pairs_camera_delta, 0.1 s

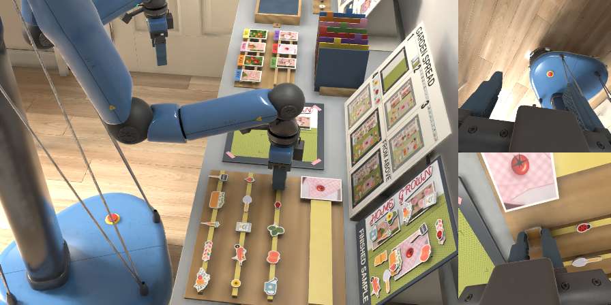R 115 62 1322, 0 74 67, -19 66 -73, 23. L -205 -296 1695, 0 74 67, 23 65 -72, 94. Base. Camera 953, 0 -74 -67

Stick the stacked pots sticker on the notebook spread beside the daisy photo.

R: position x=-1 y=-9 z=-6 rotation rx=+0.0 ry=+0.1 rz=+0.0 grip=-10 | L: position x=+0 y=+0 z=+0 | base forward=+0 left=+0 turn_left=+0.0
